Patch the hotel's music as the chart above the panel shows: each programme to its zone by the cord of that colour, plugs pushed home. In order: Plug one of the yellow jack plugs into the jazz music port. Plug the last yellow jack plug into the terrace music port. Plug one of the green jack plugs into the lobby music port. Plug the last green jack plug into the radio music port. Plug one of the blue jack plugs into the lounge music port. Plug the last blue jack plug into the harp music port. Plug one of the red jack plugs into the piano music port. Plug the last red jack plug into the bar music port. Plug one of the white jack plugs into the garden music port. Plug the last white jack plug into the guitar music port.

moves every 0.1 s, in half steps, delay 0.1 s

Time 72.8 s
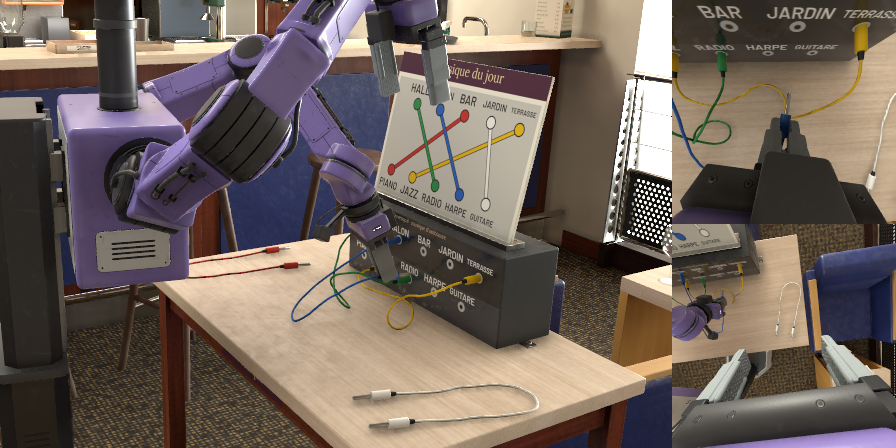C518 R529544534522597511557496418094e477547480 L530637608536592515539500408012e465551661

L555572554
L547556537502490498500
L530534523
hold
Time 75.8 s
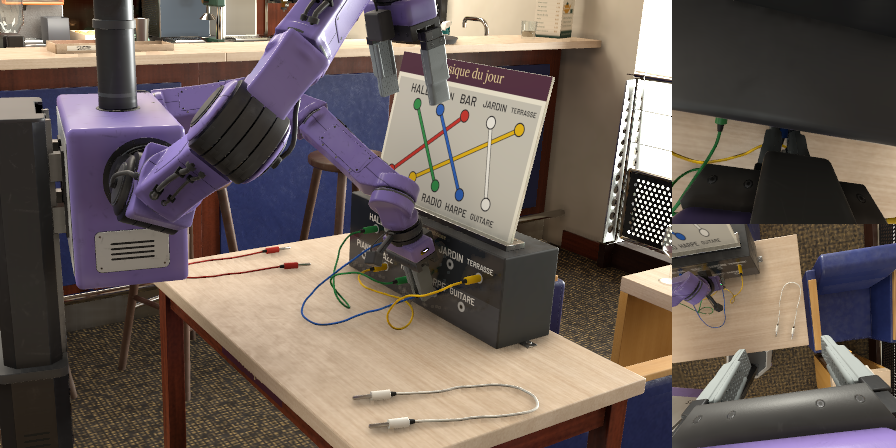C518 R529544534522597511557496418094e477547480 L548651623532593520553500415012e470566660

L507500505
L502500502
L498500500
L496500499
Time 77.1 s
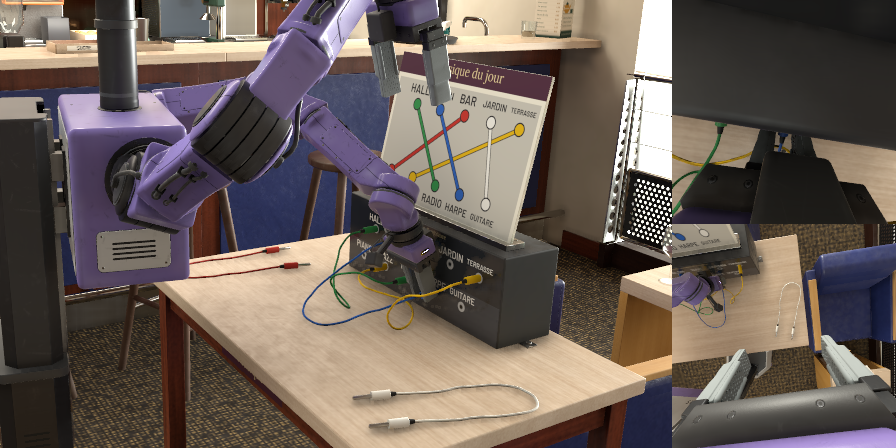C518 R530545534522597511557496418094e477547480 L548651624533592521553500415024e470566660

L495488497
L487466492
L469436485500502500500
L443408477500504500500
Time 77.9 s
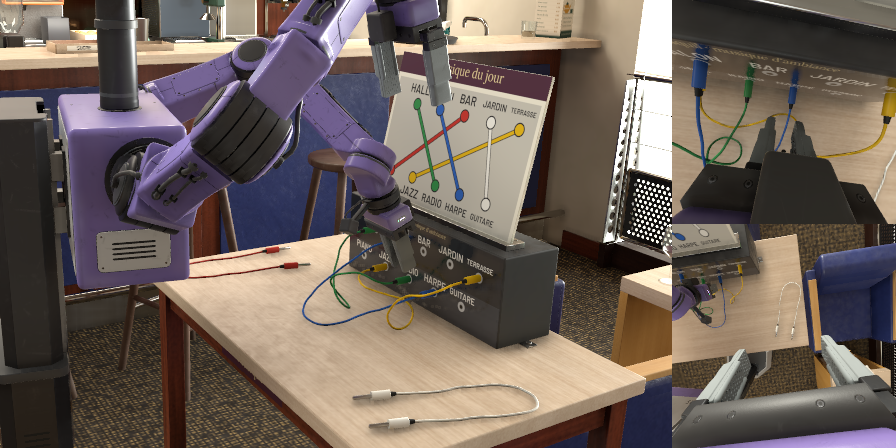C518 R530545534522597511557496418094e477547480 L537636620534592519551499414024e465552665

L365468603499512504500
L373490626499512504500
L381506639499512504500
L386516644499510504500
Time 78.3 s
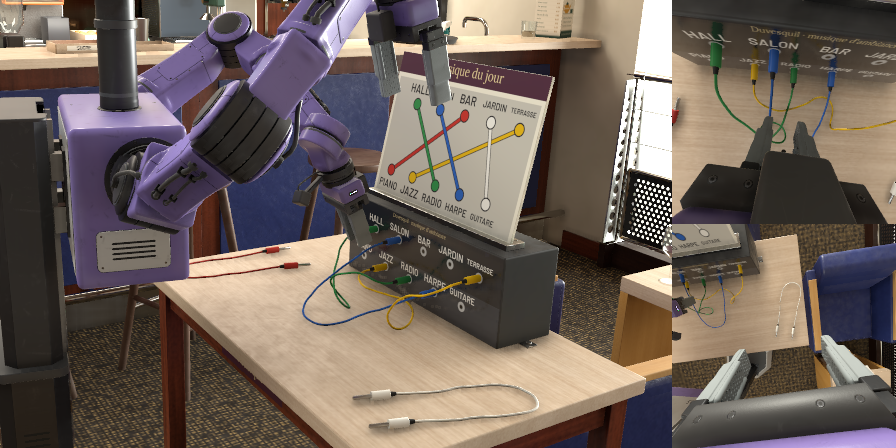C518 R530545534522597511557496418094e477547480 L515628636534593516544499410030e451541683

L388524646499510504500
L390532646499510504500
L392542643499510504500
L395552639501510504500
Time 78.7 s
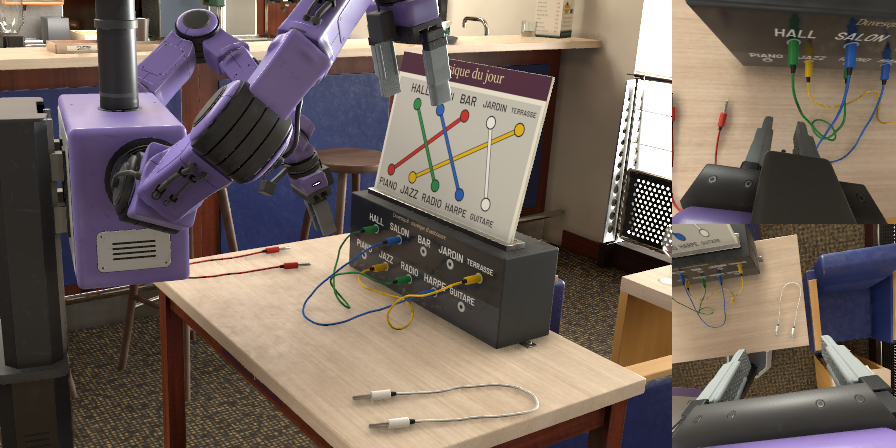C518 R530545534522597511557496418094e477547480 L500631656534593514539499408030e430541703

L405566623501510504500
L420578602501510504500
L439584573501508504500
L459582547501506504500
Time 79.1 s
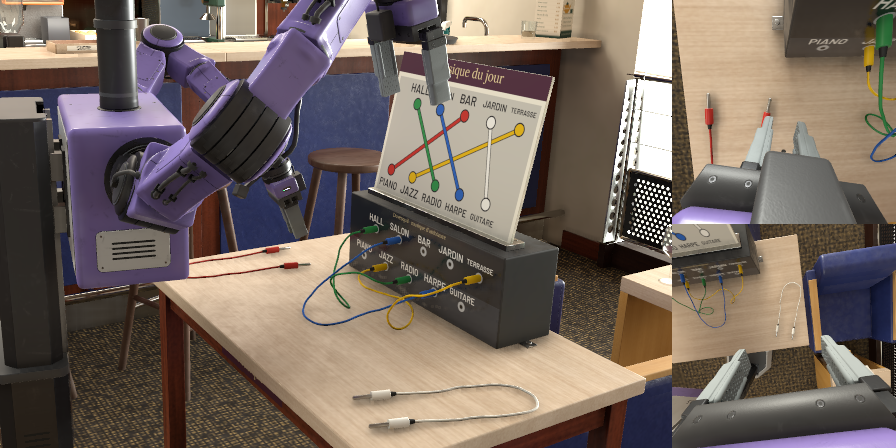C518 R529544534522597511557496418094e477547480 L485641678533594511533499406030e408550716

L476564526
L488540512500502502500
hold
hold
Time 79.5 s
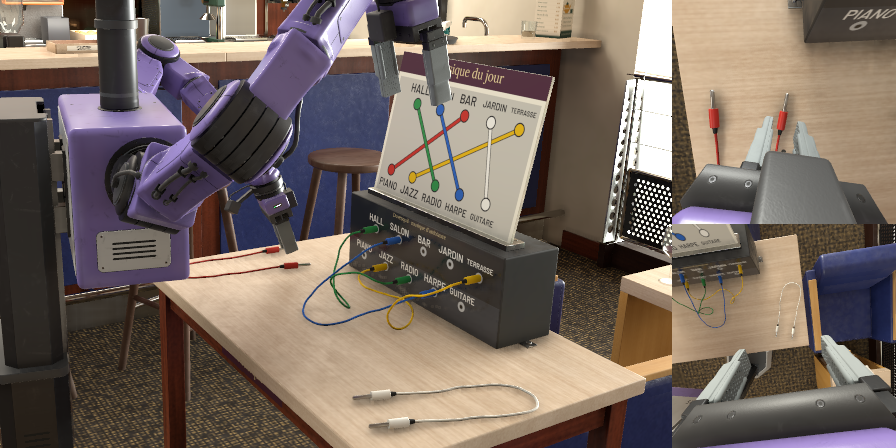C518 R530545534522597511557496418094e477547480 L481650682532594510531500405030e404556718

hold
hold
hold
L502520502
L505538503
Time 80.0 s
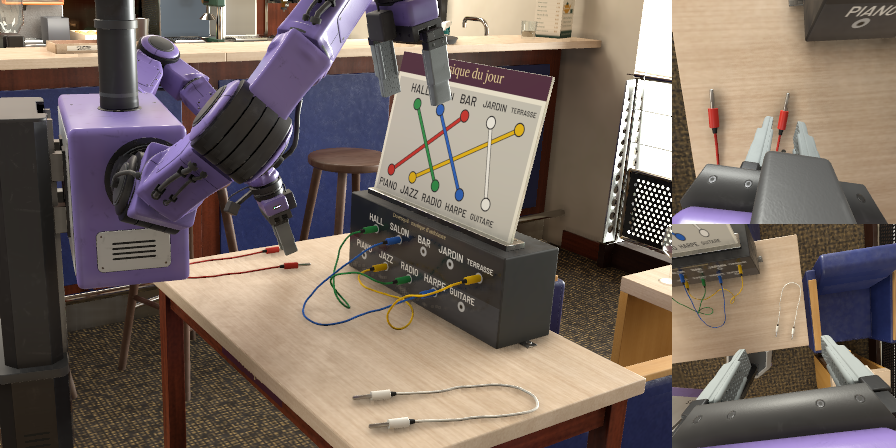C518 R530545534522597511557496418094e477547480 L481651683532594510531500405030e404557718

L505550503
L503550504
L500540502
L500528500502500498500
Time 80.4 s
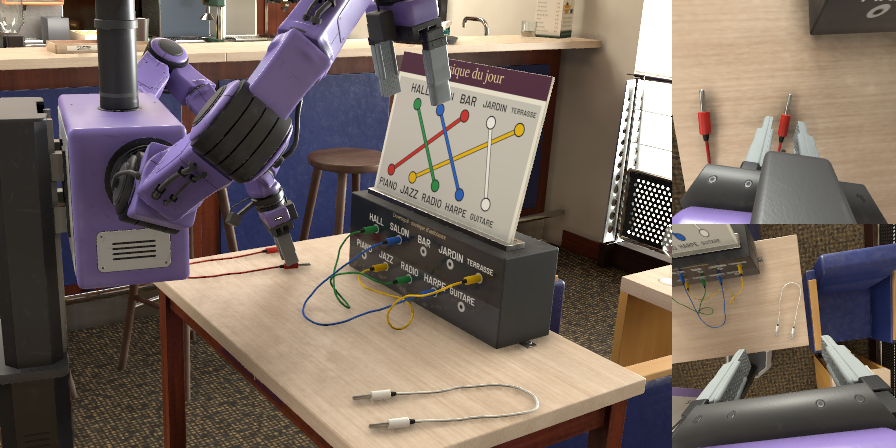C518 R530545534522597511557496418094e477547480 L481658683532594510531500405030e408558719

hold
hold
L500502500500500500500
hold
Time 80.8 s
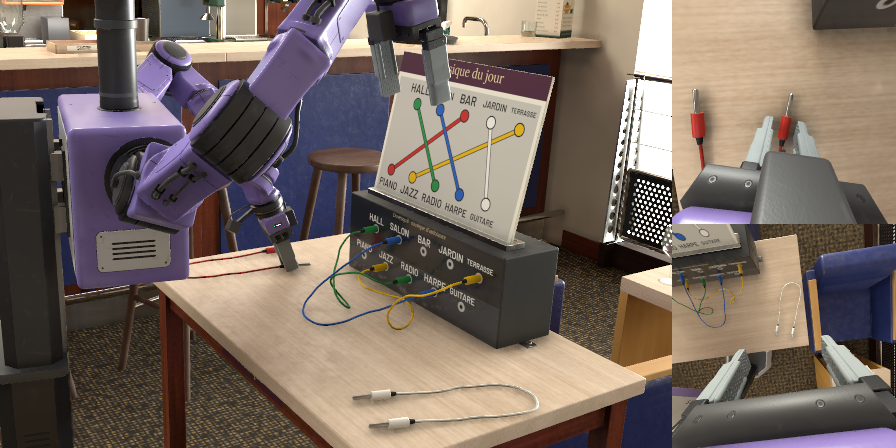C518 R530545534522597511557496418094e477547480 L481661683533594511531500405030e410559719

L500502500500500500470
L500502500500500500500
hold
hold
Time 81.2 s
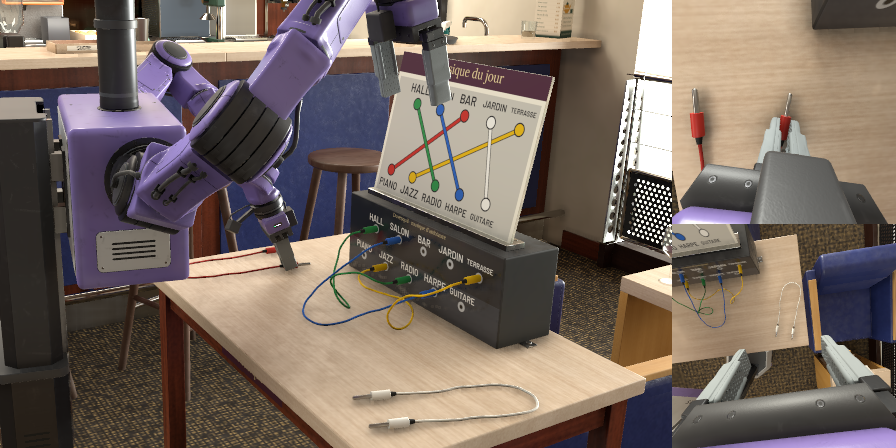C518 R530545534522597511557496418094e477547480 L481661683533594511531500405012e410559719

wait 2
L500478500
L504450497500498500500
L513410490500496500500e470466493
L522384474500490500500e483452485
L544380444500482500500
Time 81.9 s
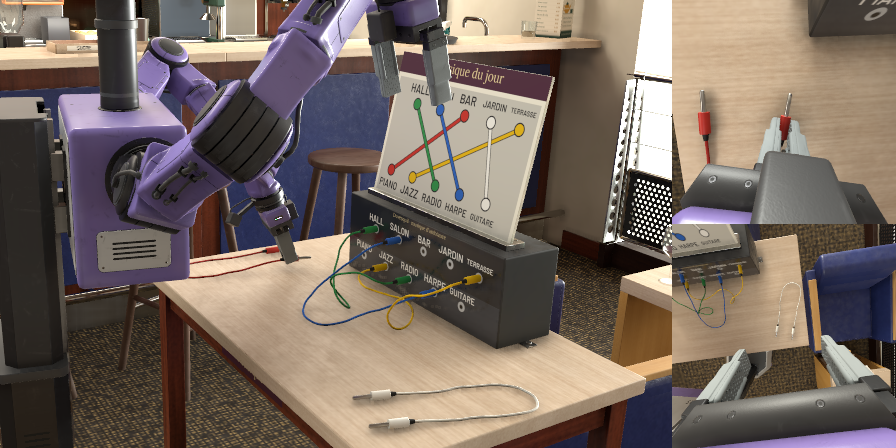C518 R530545534522597511557496418094e477547480 L482655683533594511532500405012e407557718

L563398417500474500500
L586448407500470502500
L601502414500470500500
L605548448498476500500
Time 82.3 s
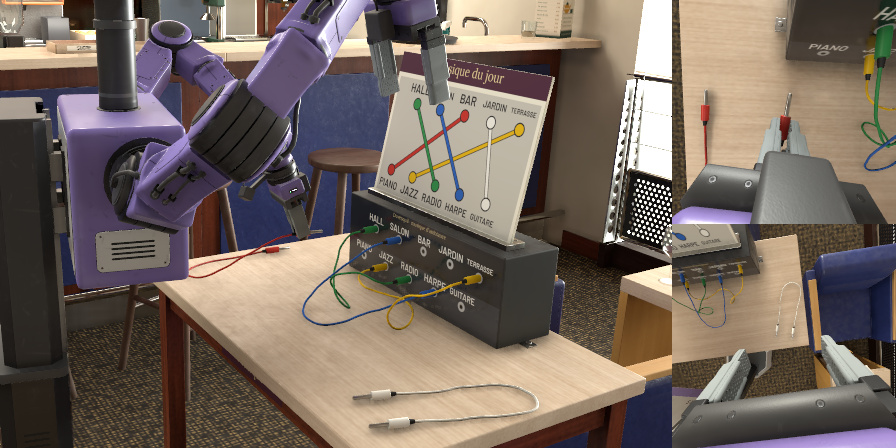C518 R529544534522597511557496418094e477547480 L490639673531594515543501410012e416547712

L597570486498482498500
L580570515
L559558529
L538538522
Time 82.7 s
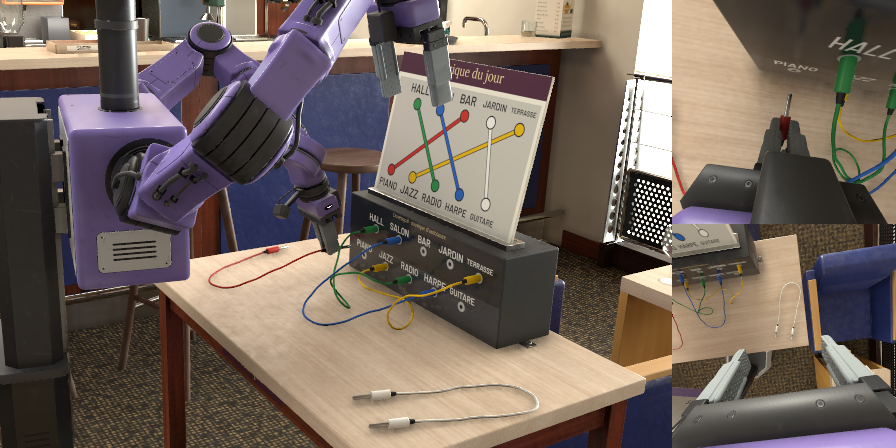C518 R530545534522597511557496418094e477547480 L505647667528594518553501415012e436549704

hold
hold
hold
hold
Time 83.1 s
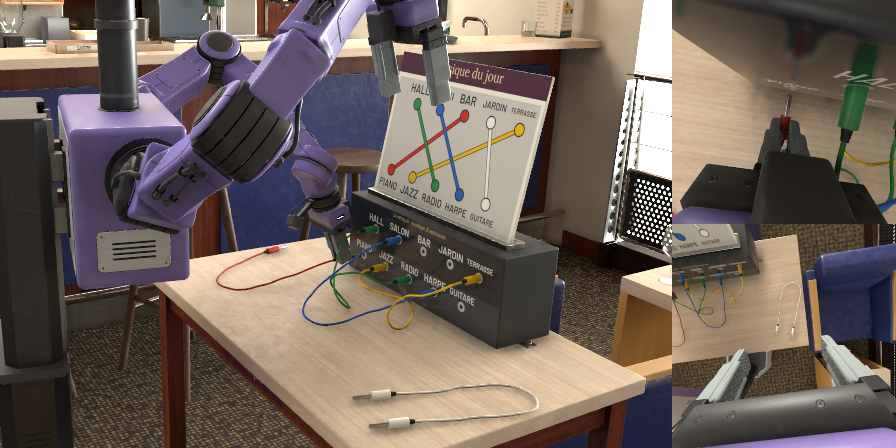C518 R530545534522597511557496418094e477547480 L510651670529594518553500415012e440552703

L498500502
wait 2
L500500502
L505500503
L507500507
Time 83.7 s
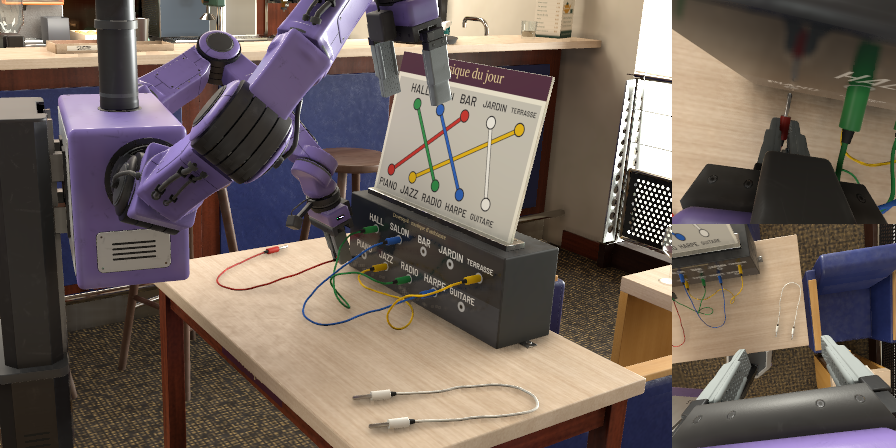C518 R530545534522597511557496418094e477547480 L510651670529594518553500415012e440552704

L510500509
L511498508
L513498508
L513500508
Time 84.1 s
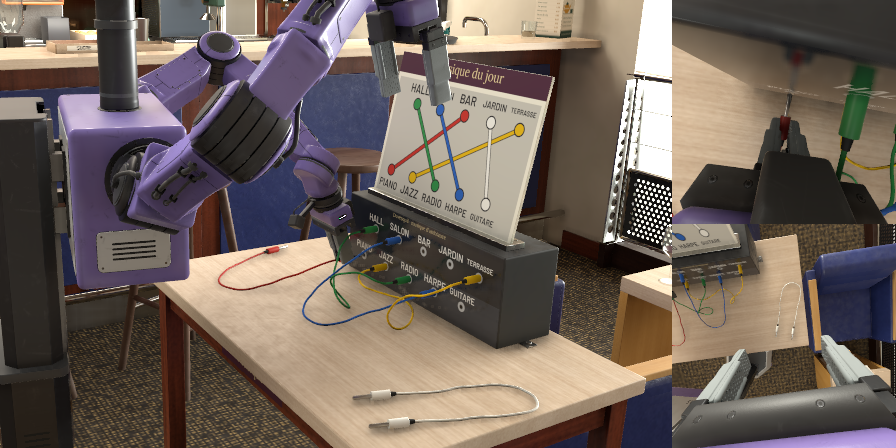C518 R530545534522597511557496418094e477547480 L511651671529594518553500415012e440553704

L514500510
L514500512502498498500
L512500510
L512500510
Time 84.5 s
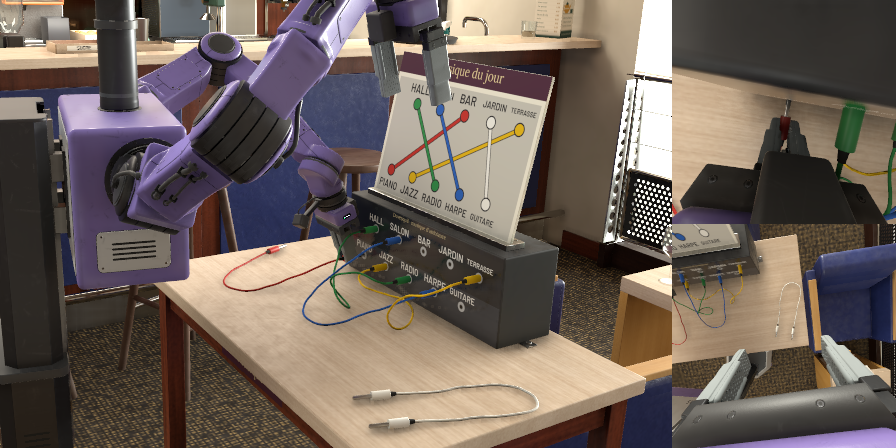C518 R530545534522597511557496418094e477547480 L513651672529594518553500415012e440553703

L514498512
L516498514
L518498513
L516498514
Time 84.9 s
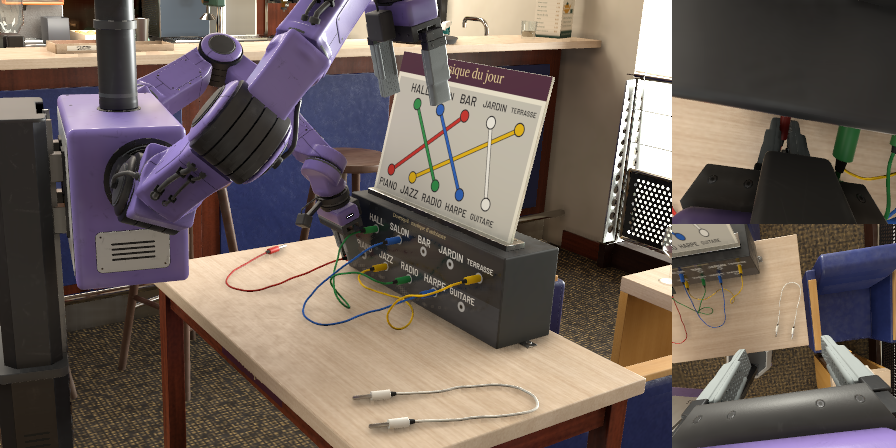C518 R529545534522597511557496418094e477547480 L514651673529594518553500415012e441554703

L516500514
L521500517
L523500518
L523500518
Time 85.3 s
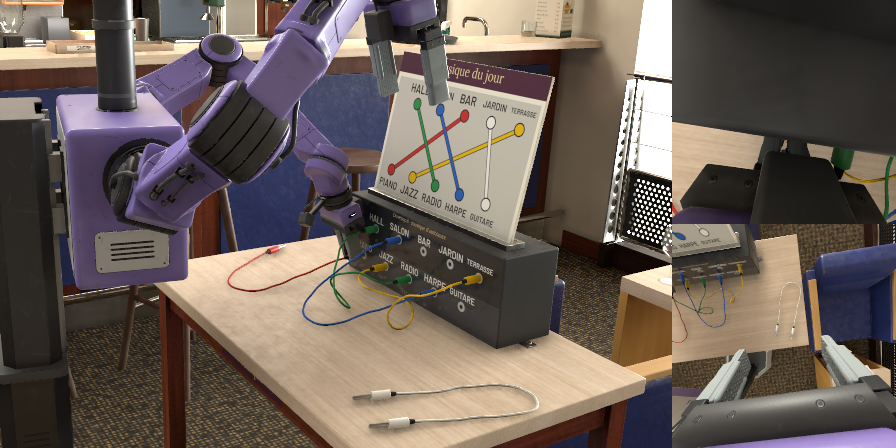C518 R529544534522597511557496418094e477547480 L515651674528594518553500415012e441554703

hold
L510500509
L503500506
L498500502
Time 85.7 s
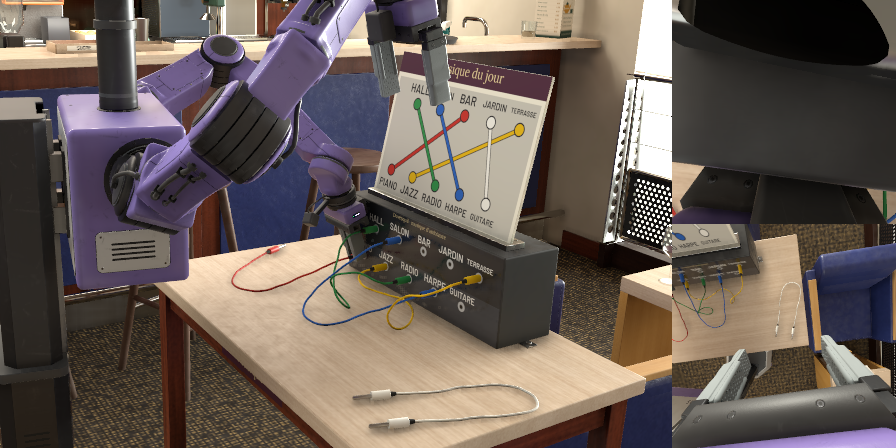C518 R529545534522597511557496418094e477547480 L517651675529594518553500415012e442554703

L496500501
L494498499
hold
hold
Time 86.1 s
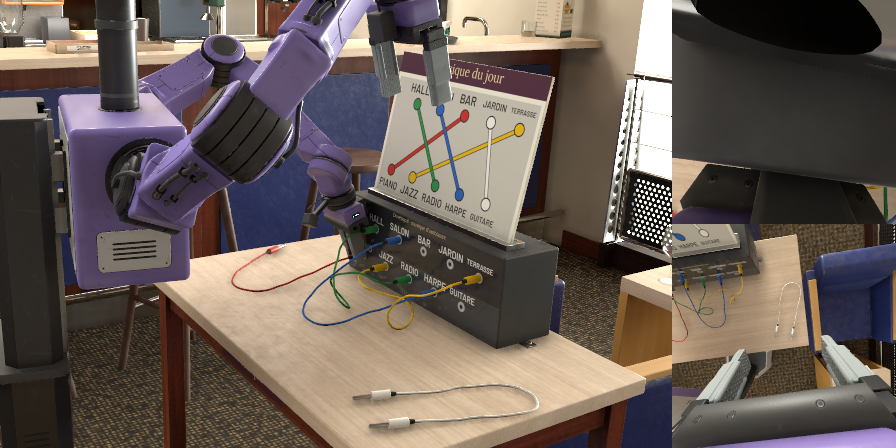C518 R530545534522597511557496418094e477547480 L517651675530594518553500415012e442554703

hold
L498498500500500500500
hold
hold
hold
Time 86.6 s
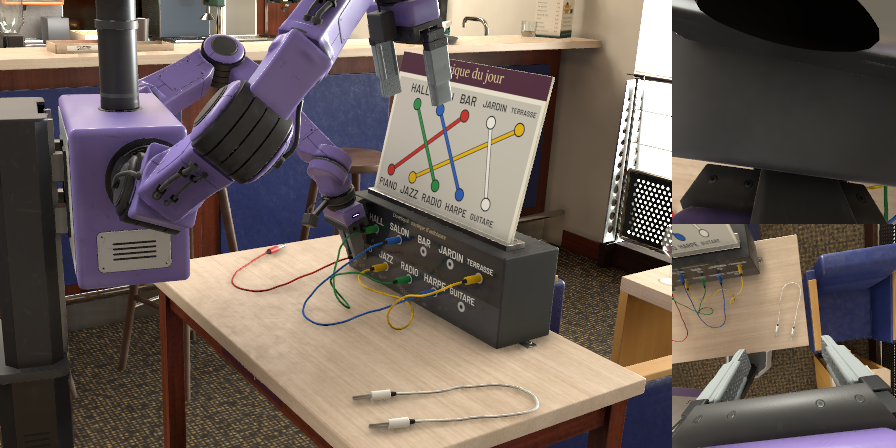C518 R530545534522597511557496418094e477547480 L517651675530594518553500415012e442554703

L498498500500500500511
hold
hold
hold
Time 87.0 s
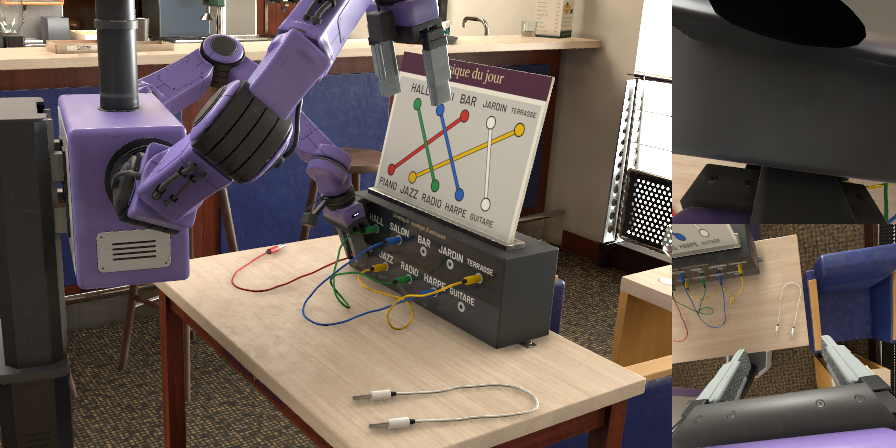C518 R530545534522597511557496418094e477547480 L517651675530594518553500415023e441554703

L500500498
L491482495500498500500
L480460489
L460428480500494500500
L439406472500492500500
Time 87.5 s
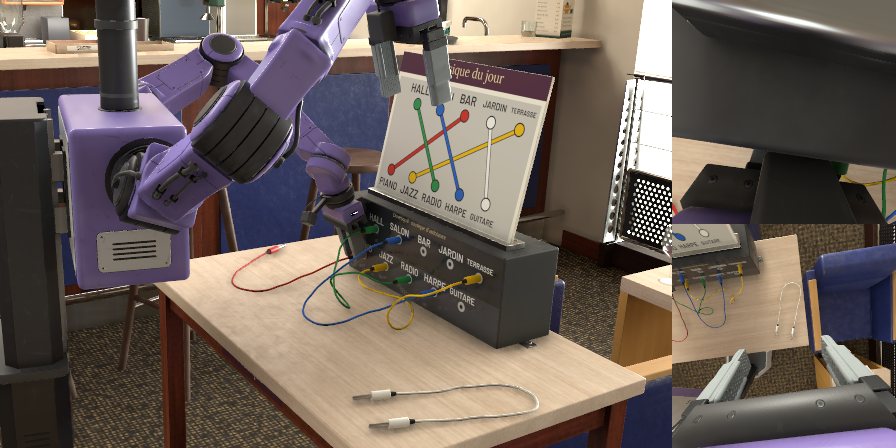C518 R530545534522597511557496418094e477547480 L516649674530594519554500416023e440553703

L411396474502486500500
L384396487502480500506
L370420525502474500500
L367452568502468500500
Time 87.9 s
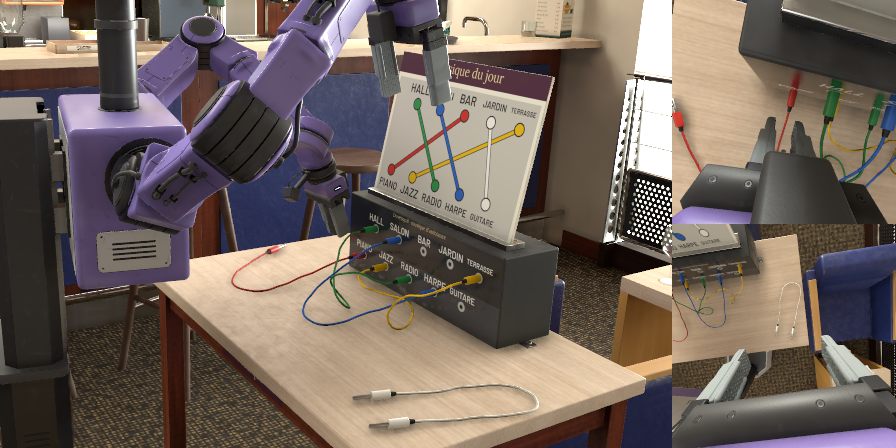C518 R530545534522597511557496418094e477547480 L507637671529593520557500418023e430544705

L374488608502466500500
L384516631502468500500
L393542635502470500500
L402562630502470502500e364594538
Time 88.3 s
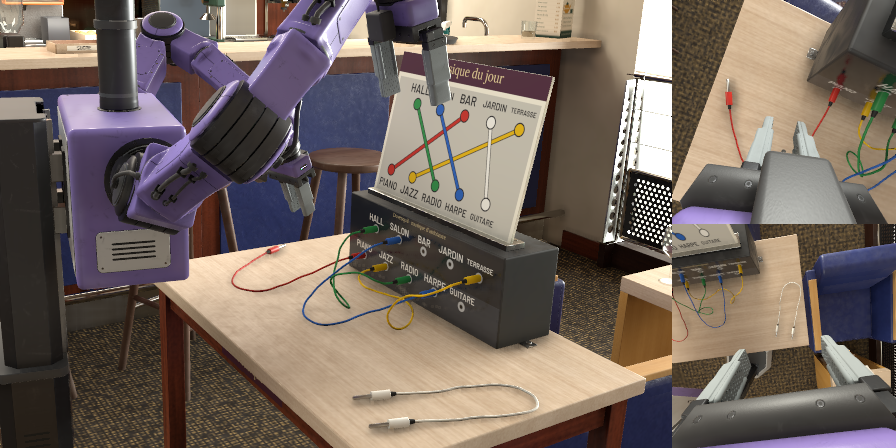C518 R530545534522597511557496418094e477547480 L488629681527593525569499428029e407545713

L418582607502474502500
L437594583502478502500
L456594556502482502500
L473582533
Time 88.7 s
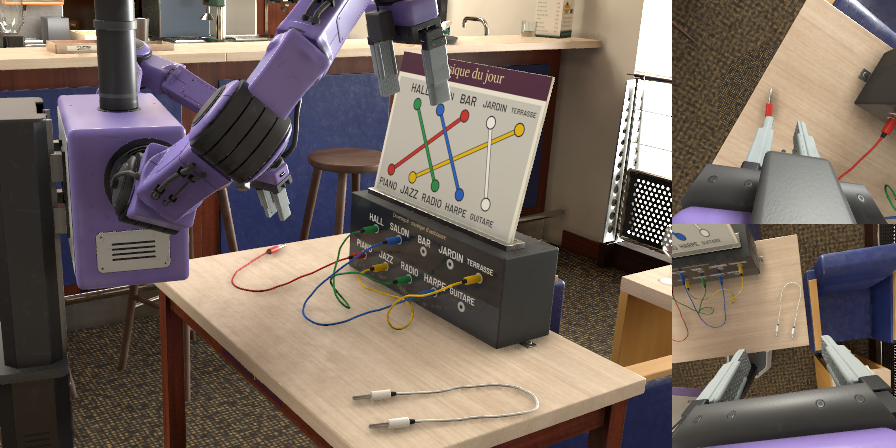C518 R529544534522597511557496418094e477547480 L474638701523593529579499439029e388559718

L485558517502492502500
L493534507
hold
hold
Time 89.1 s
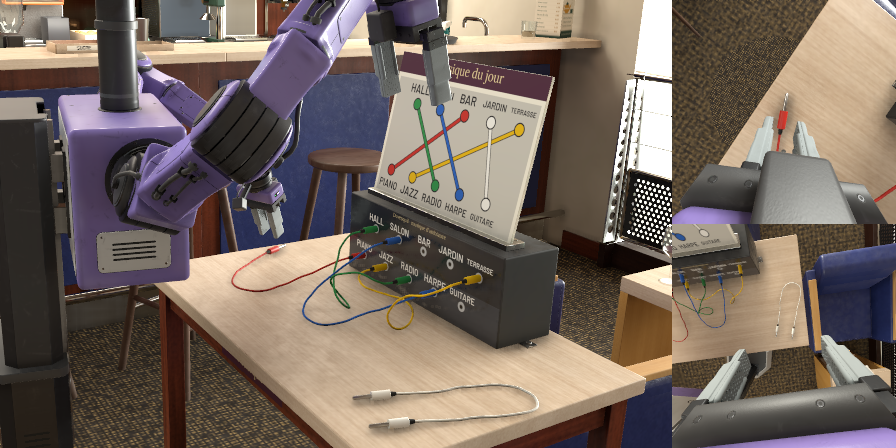C518 R530545534522597511557496418094e477547480 L469650707521593531583500444029e388563719

hold
hold
L500518502
L503536504e508524509
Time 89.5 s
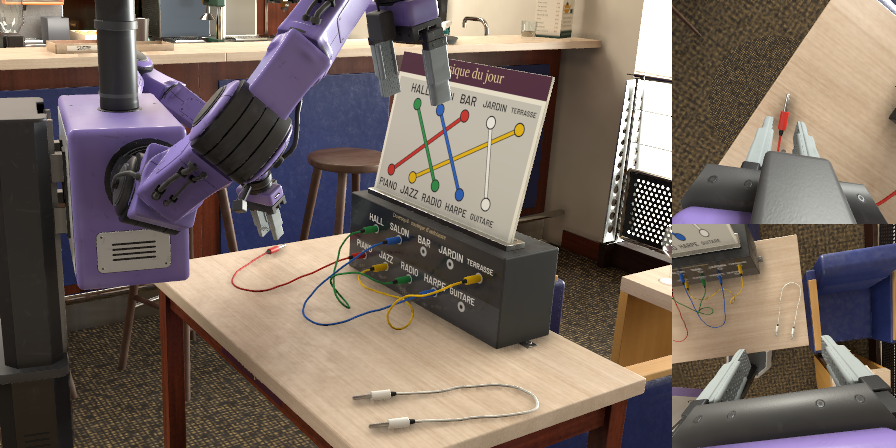C518 R530545534522597511557496418094e477547480 L469651707521593532583500445029e388564720

L503550504e516528510
L502552502498500500500e521524507
L500542502e515510506
L500528500e514506502
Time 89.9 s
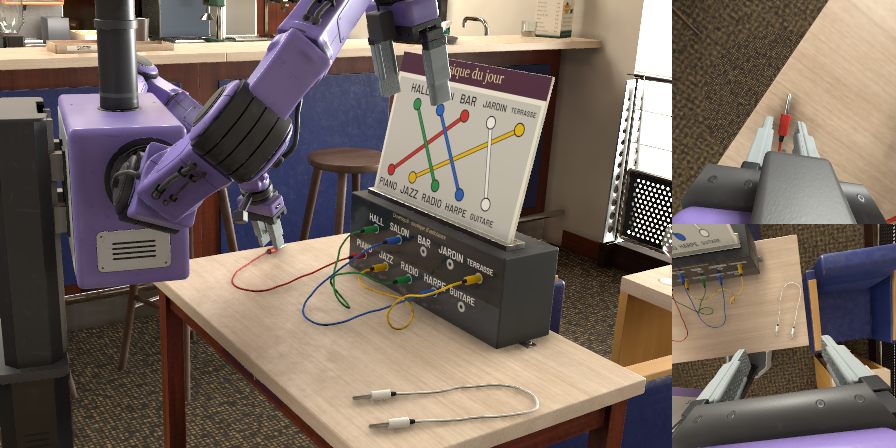C518 R530545534522597511557496418094e477547480 L470657707520593532583500445029e391567721

L500516500
hold
hold
L500500500
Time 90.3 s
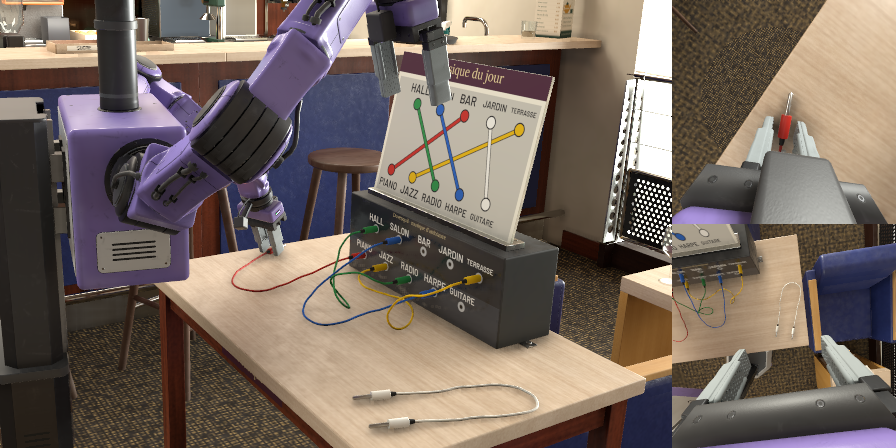C518 R530545534522597511557496418094e477547480 L470661707520593531583500445029e392567721

L500500500500500500470
hold
hold
hold
L500500500
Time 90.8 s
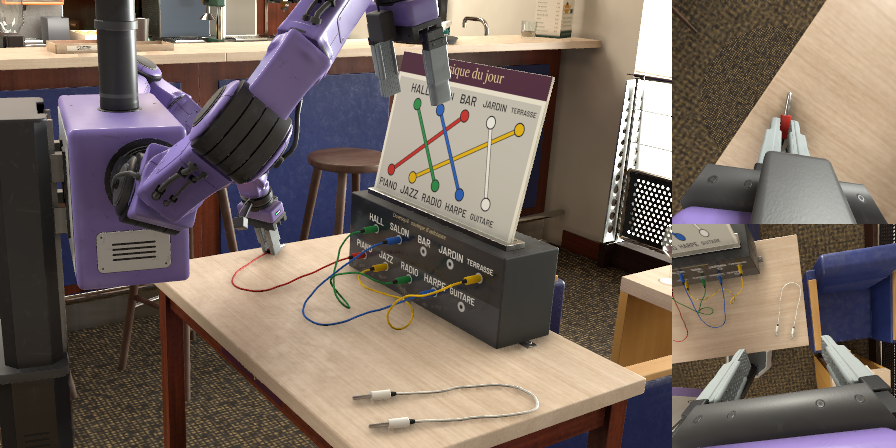C518 R530545534522597511557496418094e477547480 L470661707520593531583500445012e392567721

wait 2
L502476498
L505450493500502500500
L513414482
L525390466500506500500e496458490
L542382436500508500500
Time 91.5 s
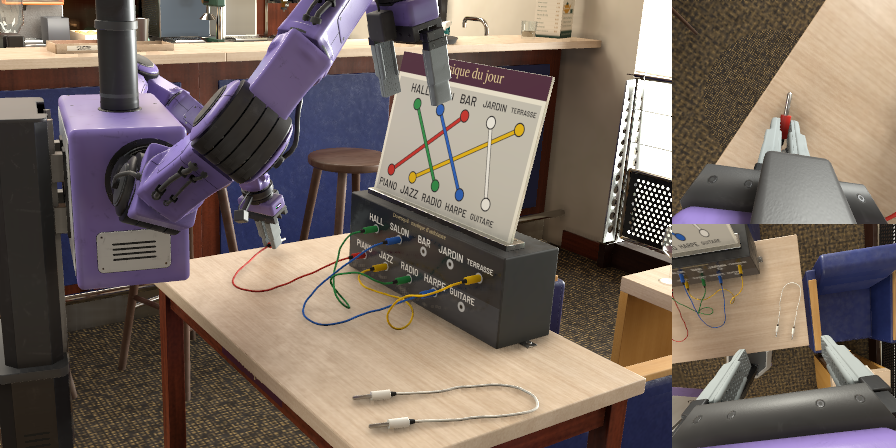C518 R530545534522597511557496418094e477547480 L470655707521593531583500444012e391566720

L560390409500512500500
L576412382500514500500
L587434364500518500500
L593452351498518500500
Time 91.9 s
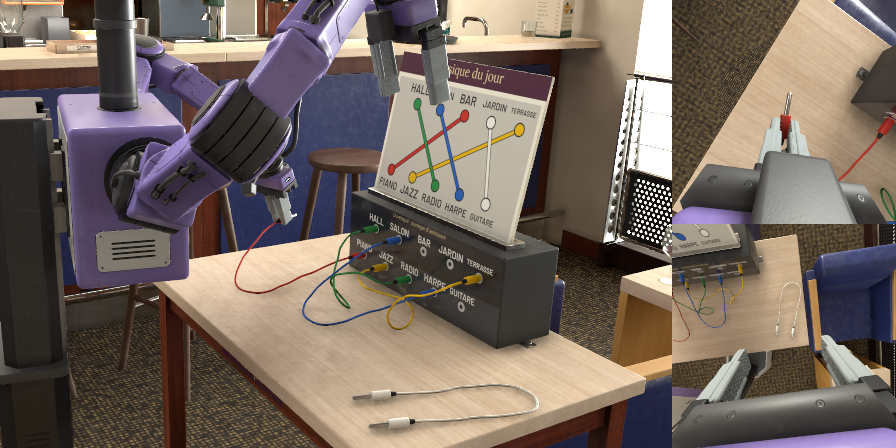C518 R529544534522597511557496418094e477547480 L476639698522593531581500441012e399554718

L594466345498520500500
L593474341498518498500
L591478341498518498500
L593482341496518499500
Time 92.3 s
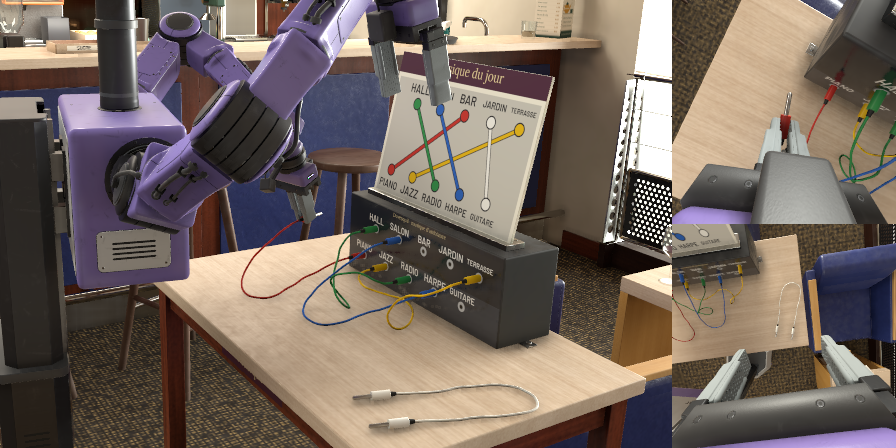C518 R530545534522597511557496418094e477547480 L490631676524592529575501434012e422543708

L594484343496520499500
L596488342496520499500
L598492346498520498500
L606498353498522500500
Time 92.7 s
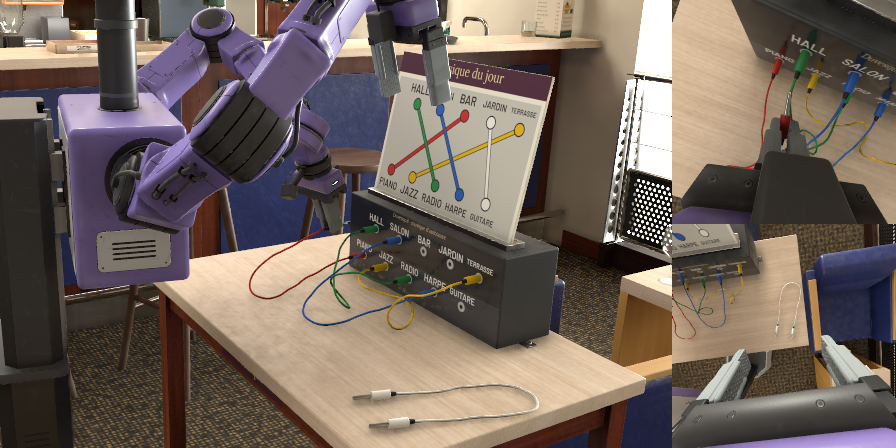C518 R530545534522597511557496418094e477547480 L506628649527593526568501427012e442540693

L612506368498524500500
L616518406498524498500
L613528447498520498500
L597532488497516496500
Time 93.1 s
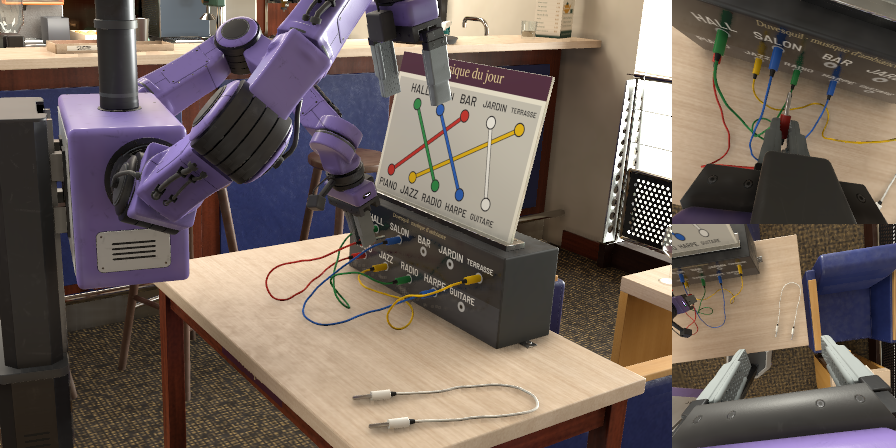C518 R530545534522597511557496418094e477547480 L522628628529593523559501419012e457544676

L577530512
L549522516
hold
hold
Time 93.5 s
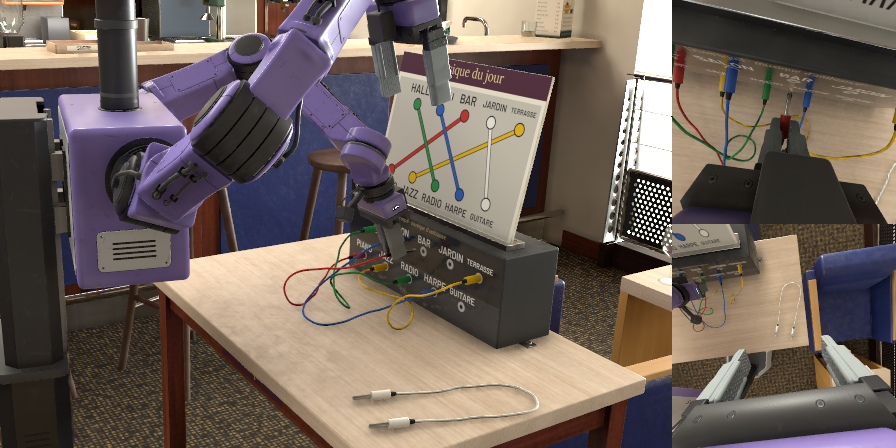C518 R530545534522597511557496418094e477547480 L534632627531593520554500416012e462551672

hold
hold
hold
hold
L503500504
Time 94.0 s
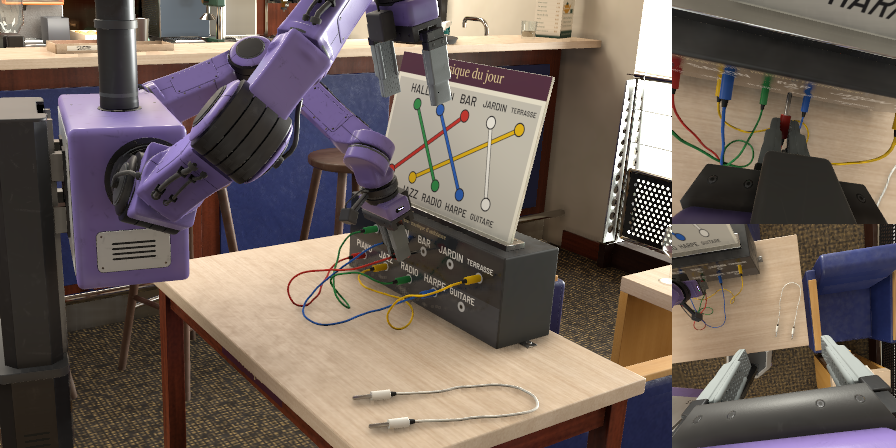C518 R530545534522597511557496418094e477547480 L536633628532593520554500416012e463552672

L505502503500500502500
L509502507
L511502506
L511500508
L511500508
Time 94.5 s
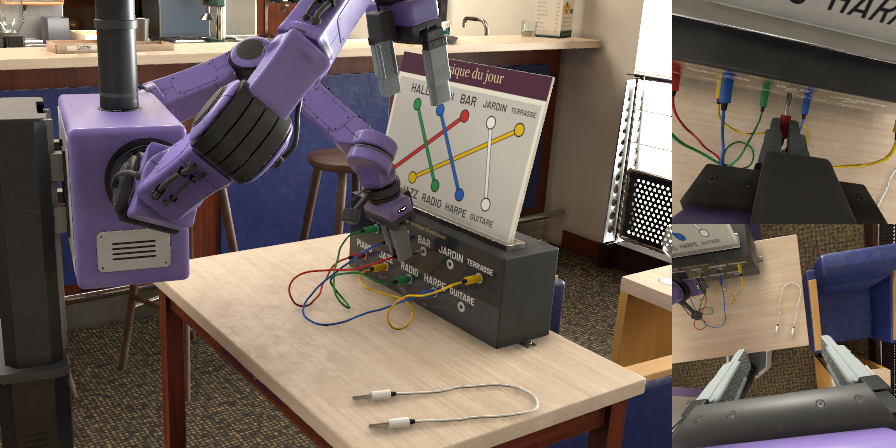C518 R530545534522597511557496418094e477547480 L537634628531593520554500416012e463552671

L511500508
L511500508
L511500508
L511500508
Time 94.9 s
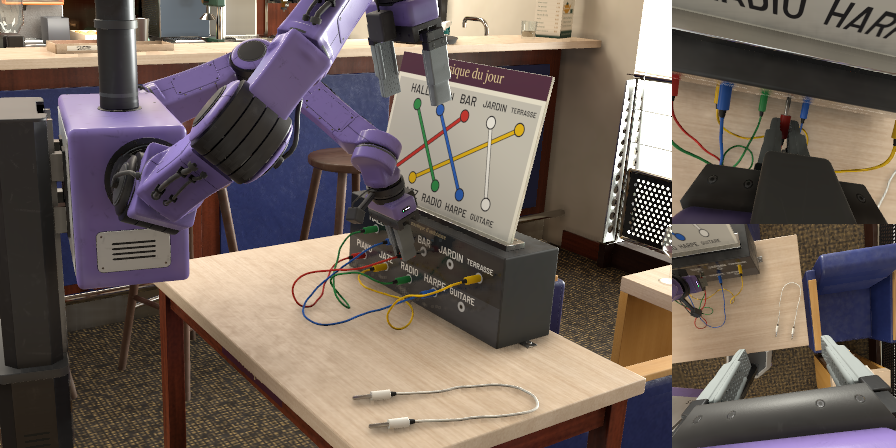C518 R530545534522597511557496418094e477547480 L539634629531593520553500415012e464553671

L511500508
L514500510
L516500512
L518500513
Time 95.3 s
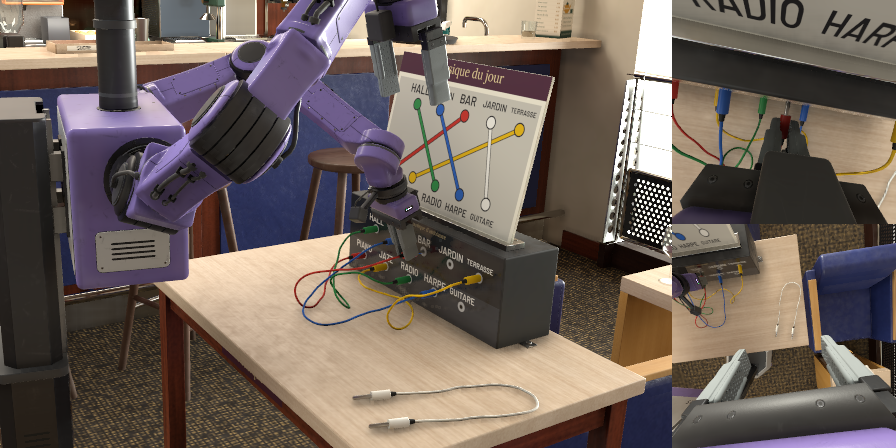C518 R529544534522597511557496418094e477547480 L540634630530593519553500415012e464554671

L514500512
L516500512
L518500513502500498500
L521500515
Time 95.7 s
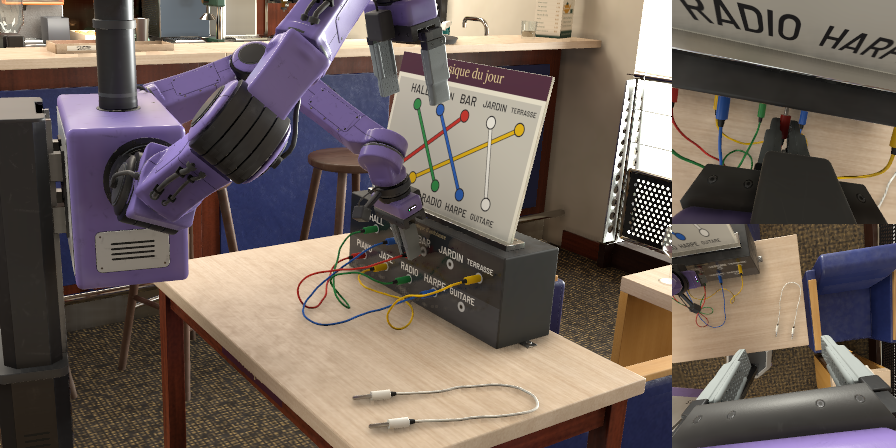C518 R529544534522597511557496418094e477547480 L541634631530593519553500415012e464554671

L523500516
L525500518
hold
hold
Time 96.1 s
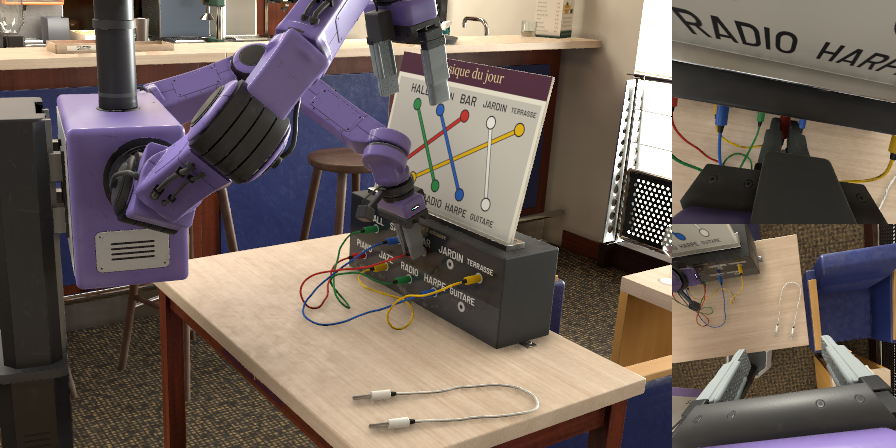C518 R529544534522597511557496418094e477547480 L543634632530593520553501415012e465555670

L507500505
L503500504
L500500502
L496500499
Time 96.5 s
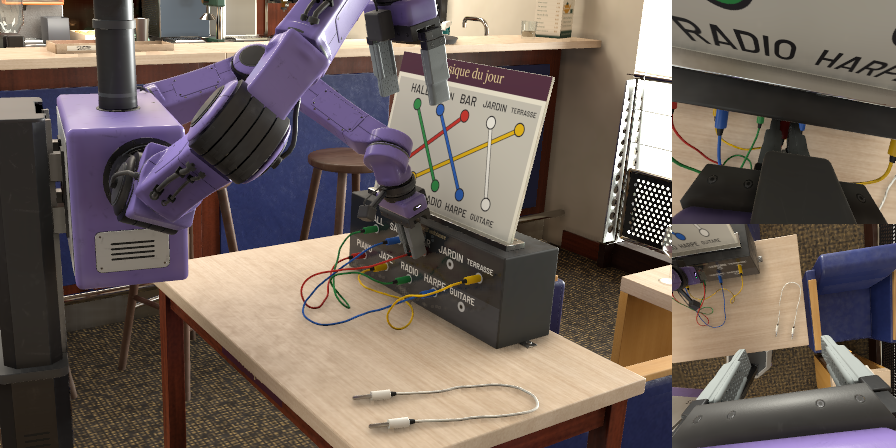C518 R529544534522597511557496418094e477547480 L544634632530593520553501415012e465555670

hold
hold
hold
hold
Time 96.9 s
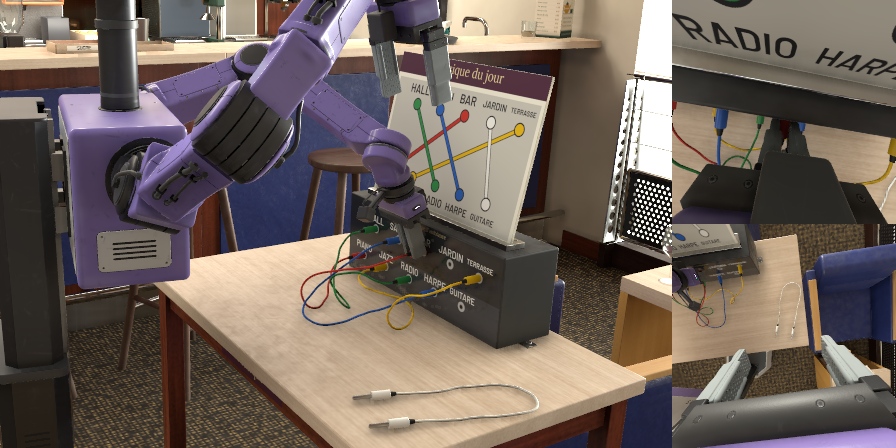C518 R530545534522597511557496418094e477547480 L544634632531593520553500415012e464555671

R498498500500500500460 L496500499500500500512
R498498500500500500460
R498500500500500500460
R500500500500500500476
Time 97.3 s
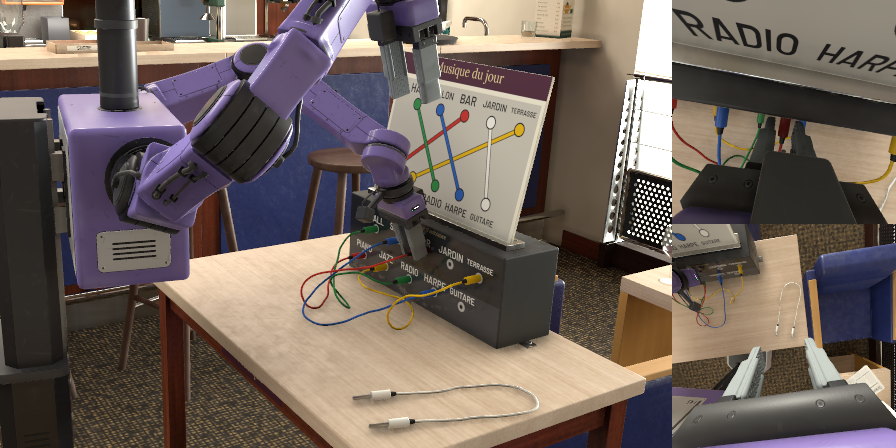C518 R530544534522597511557496418054e477547480 L543634632531593520553500415024e464555671

hold
R500500500
L496488499
L489470494498498502500
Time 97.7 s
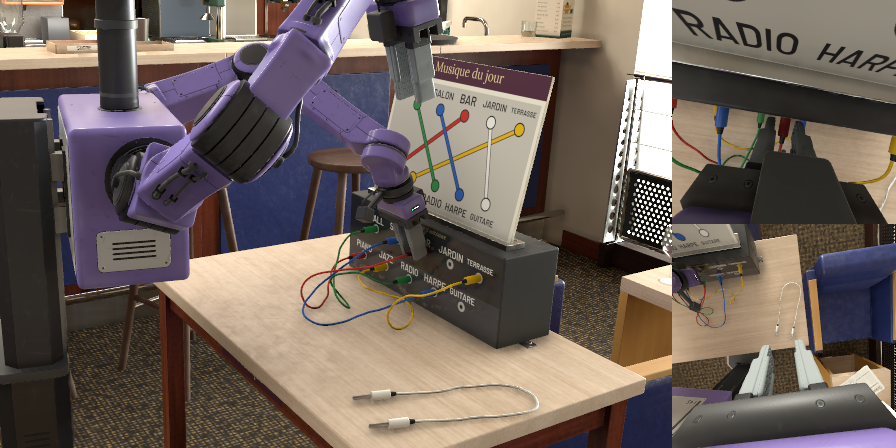C518 R530545534522597511557496418030e477547480 L543634632531593520553500415024e464554671

R500514498498502502500 L473444486495494505500
R499538494497506505500 L454422479491488508500
R500576490494510511500 L430404481482478513500
R501614484491516518500 L409392491473468521500
